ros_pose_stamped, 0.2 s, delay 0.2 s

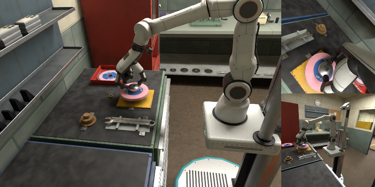R 556 8 72, -20 -5 -98, 93 32 -21, 29, tips 22 32 159, 23 100 157, 9 64 89, -15 61 79, -31 60 72. Base. Camera 339 896 667, 16 -80 -57, -98 -16 -5
pose: {position: {x: 0.5561, y: 0.0078, z: 0.0717}, orientation: {x: -0.579, y: -0.809, z: 0.079, w: 0.067}}
gripper: {position: 0.0288}
thumb: {thumb_x: 0.0223, thumb_y: 0.0319, thumb_z: 0.1593}
index: {index_x: 0.0233, index_y: 0.0999, index_z: 0.1570}
middle: {middle_x: 0.0088, middle_y: 0.0640, middle_z: 0.0890}
ring: {ring_x: -0.0147, ring_y: 0.0611, ring_z: 0.0795}
little: {little_x: -0.0313, little_y: 0.0599, little_z: 0.0724}
base: {forward: 0.0000, left: 0.0000, turn_left: 0.000}

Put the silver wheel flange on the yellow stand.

pose: {position: {x: 0.5561, y: 0.0081, z: 0.0680}, orientation: {x: -0.579, y: -0.809, z: 0.078, w: 0.067}}
gripper: {position: 0.0140}
thumb: {thumb_x: 0.0236, thumb_y: 0.0451, thumb_z: 0.1546}
index: {index_x: 0.0249, index_y: 0.0885, index_z: 0.1529}
middle: {middle_x: 0.0088, middle_y: 0.0641, middle_z: 0.0890}
ring: {ring_x: -0.0150, ring_y: 0.0616, ring_z: 0.0790}
little: {little_x: -0.0308, little_y: 0.0599, little_z: 0.0726}
base: {forward: 0.0001, left: 0.0000, turn_left: 0.000}
